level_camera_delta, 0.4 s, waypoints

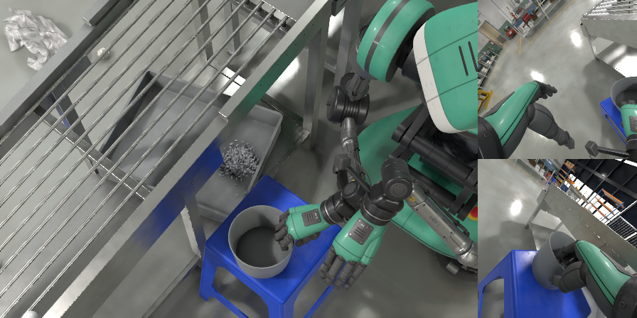R 61 1555 559, -24 97 -4, -95 -25 -21, 18, tips 16 31 124, 22 66 125, 5 61 125, -13 62 122, -27 62 109. L 150 1298 443, 0 100 0, 64 0 77, 96, tips 15 12 123, 21 -106 124, 4 -106 125, -13 -107 122, -28 -104 102. Camera 1972, -4 89 45, 100 4 0

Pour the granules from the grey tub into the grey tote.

R507455501498500506554t499471500i499530501m500527501r500530500l499530499 L500500500
